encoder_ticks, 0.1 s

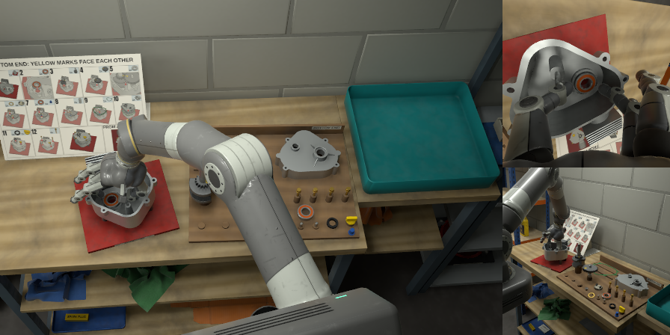R joints -17 55 13 77 -2 44 -73, 667 378 92, 5 33 -94, 19 92 34, 45, tips 0 -36 175, 30 95 176, 0 33 177, -30 95 176. Torso joints 866. Base. Camera -160 240 1441, 52 -15 -84, -21 -98 4
1852,2677,2201,2926,2021,2547,1220,45,0,-36,175,30,95,176,0,33,177,-30,95,176,866,0,0,2048

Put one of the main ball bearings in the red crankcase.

1852,2676,2201,2926,2020,2549,1220,49,0,-38,175,30,95,177,0,34,178,-30,95,177,866,0,0,2048
